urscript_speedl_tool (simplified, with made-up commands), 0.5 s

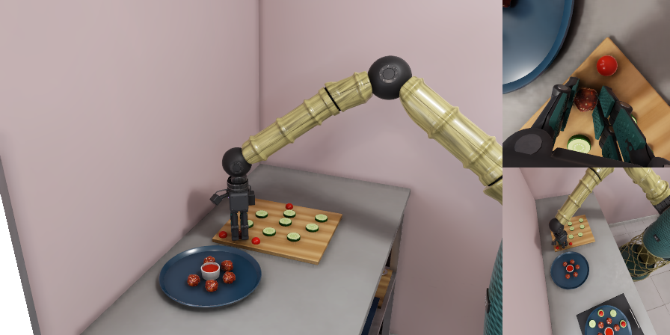R -45 821 1366, 1 100 1, -8 0 100, 33. Base. Camera 1659, 0 41 91, 100 1 0

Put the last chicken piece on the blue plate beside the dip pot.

speedl(in_tool([0.005, -0.007, -0.057, 0.00, 0.00, 0.00]), a=5)
rq_move(192)
set_base([0.000, 0.000, 0.000])
